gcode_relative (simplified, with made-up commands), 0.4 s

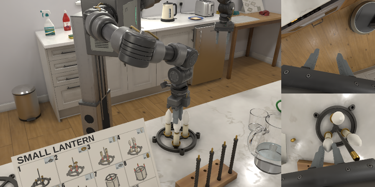R 445 -342 143, 0 -1 -100, 32 95 -1, 23. L 589 402 271, 0 0 -100, -99 -13 0, 50. Base. Camera 581 -1282 759, -27 84 -46, 96 29 -2

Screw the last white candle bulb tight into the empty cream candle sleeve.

T1 G91 G1 X0.0 Y0.9 Z0.7 A0.0 B0.0 C17.0 S38.2
